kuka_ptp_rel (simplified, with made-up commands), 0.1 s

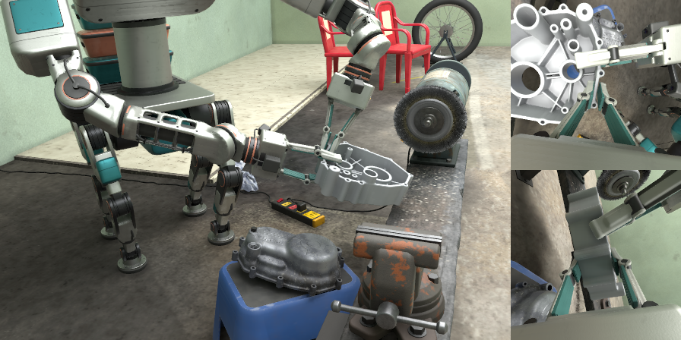R joints 87 2 -82 61 -123 1 -96, 708 226 449, 42 85 -31, 28 20 94, 53. L joints 90 48 -57 93 109 -90 15, 663 253 481, -5 -41 -91, -71 -63 33, 9. Torso joints 27. Camera 1630 -423 909, -83 41 -37, 46 89 -6

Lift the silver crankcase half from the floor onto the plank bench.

R: PTP_REL {A1 -0.75, A2 -3.11, A3 4.93, A4 -3.36, A5 -2.83, A6 2.31, A7 -1.76}
R: GRIP(43.6)
L: PTP_REL {A1 2.60, A2 -3.09, A3 -0.10, A4 -7.57, A5 2.95, A6 -3.83, A7 -4.38}
L: GRIP(0.0)
